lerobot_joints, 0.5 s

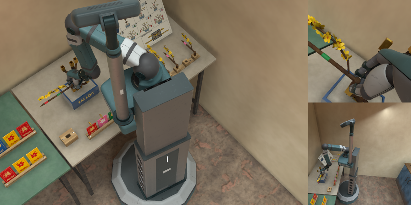R joints -37 64 126 -52 22, 391 280 189, -4 25 -97, 94 32 4, 6, tips 15 34 124, 23 56 126, 4 54 125. Torso joints 880. Base. Camera -871 437 2172, 43 -22 -88, -46 -89 -1
{"j1.pos": -36.7, "j2.pos": 64.4, "j3.pos": 125.7, "j4.pos": -51.9, "j5.pos": 22.4, "grip.pos": 6, "thumb_x.pos": 15.4, "thumb_y.pos": 33.9, "thumb_z.pos": 124.4, "index_x.pos": 22.6, "index_y.pos": 56.1, "index_z.pos": 126.4, "middle_x.pos": 3.8, "middle_y.pos": 53.7, "middle_z.pos": 124.6, "t1.pos": 879.7, "forward.pos": 0.0, "left.pos": 0.0, "turn_left.pos": 0.0}

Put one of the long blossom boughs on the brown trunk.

{"j1.pos": -36.9, "j2.pos": 64.3, "j3.pos": 125.8, "j4.pos": -51.8, "j5.pos": 22.7, "grip.pos": 11, "thumb_x.pos": 15.5, "thumb_y.pos": 30.8, "thumb_z.pos": 124.3, "index_x.pos": 22.4, "index_y.pos": 59.6, "index_z.pos": 126.5, "middle_x.pos": 3.8, "middle_y.pos": 57.8, "middle_z.pos": 124.7, "t1.pos": 879.5, "forward.pos": 0.0, "left.pos": 0.0, "turn_left.pos": 0.0}
